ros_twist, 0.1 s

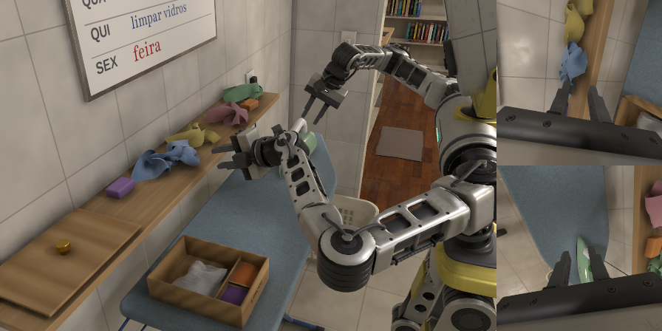R 443 -197 1161, 42 -4 -91, 91 -6 42, 30. L 598 140 1172, 90 -22 -37, -36 9 -93, 30. Base. Camera 236 941 1653, 30 -81 -50, -94 -33 -2

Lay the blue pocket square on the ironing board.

right_twist: {linear: {x: 0.000, y: 0.000, z: 0.000}, angular: {x: 0.00, y: 0.00, z: 0.00}}
right_gripper: {position: 0.030}
left_twist: {linear: {x: 0.129, y: -0.103, z: 0.010}, angular: {x: -0.08, y: -0.26, z: 0.21}}
left_gripper: {position: 0.030}
cmd_vel: {linear: {x: 0.000, y: 0.000}, angular: {z: 0.00}}
